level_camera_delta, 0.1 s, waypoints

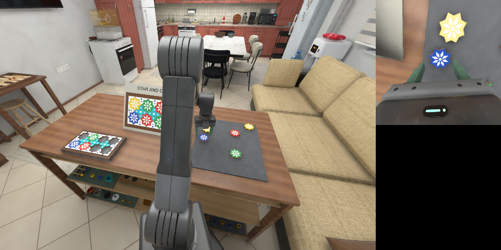R 91 579 610, 0 100 0, 100 0 7, 71. Base. Camera 633, 0 64 77, 100 0 0

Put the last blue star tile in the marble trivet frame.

R506507506500501500500 B500500500
